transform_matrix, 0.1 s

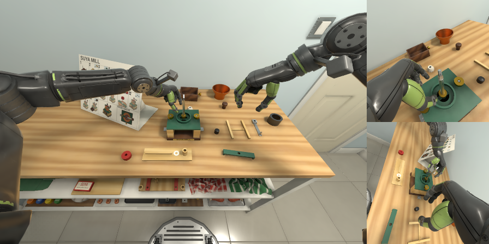R 426 -212 244, 0 1 -100, 43 90 1, 40, tips 15 19 124, 24 74 125, 7 75 125, -10 41 66, -21 39 59. L 558 22 133, -9 -40 -91, -97 23 0, 28, tips 15 -17 124, 15 -76 125, 6 -44 74, -10 -40 66, -21 -39 59. Base. Head 0 46. Camera 103 0 499, 70 0 -72, 0 -100 0
right matrix: -0.902 0.431 0.000 0.426 0.431 0.902 0.009 -0.212 0.004 0.008 -1.000 0.244; gripper: 0.040; thumb: 0.015 0.019 0.124; index: 0.024 0.074 0.125; middle: 0.007 0.075 0.125; ring: -0.010 0.041 0.066; little: -0.021 0.039 0.059
left matrix: -0.210 -0.974 -0.089 0.558 -0.890 0.228 -0.395 0.022 0.405 -0.004 -0.914 0.133; gripper: 0.028; thumb: 0.015 -0.017 0.124; index: 0.015 -0.076 0.125; middle: 0.006 -0.044 0.074; ring: -0.010 -0.040 0.066; little: -0.021 -0.039 0.059
base: 0.000 0.000 0.000
head: 0.001 0.798

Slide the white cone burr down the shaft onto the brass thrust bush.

right matrix: -0.902 0.431 -0.001 0.427 0.431 0.902 0.009 -0.211 0.005 0.008 -1.000 0.243; thumb: 0.015 0.020 0.124; index: 0.024 0.075 0.125; ring: -0.010 0.041 0.065; little: -0.022 0.040 0.059
left matrix: -0.148 -0.987 -0.068 0.601 -0.900 0.162 -0.405 0.009 0.411 0.001 -0.912 0.127; gripper: 0.031; thumb: 0.015 -0.015 0.124; index: 0.015 -0.078 0.125
head: 0.002 0.798
